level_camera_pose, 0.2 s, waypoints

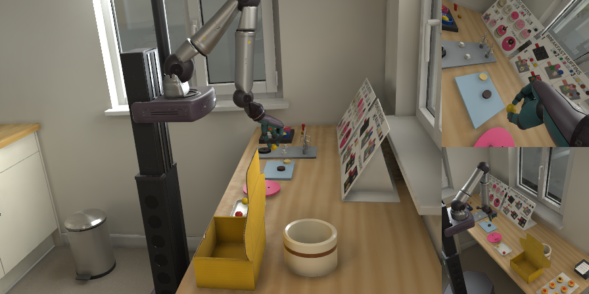R 152 562 1625, 0 100 0, 95 0 30, 7, tips 15 32 125, 16 64 125, 7 44 69, -10 40 61, -21 40 56. Base. Camera 719, -3 32 95, 100 10 0
R538641656500600500595500530007t500500500i500500500m500500500r500500500l500500500 B500500500

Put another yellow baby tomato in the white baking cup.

R543639675501600500591499542000t501506499i501494499
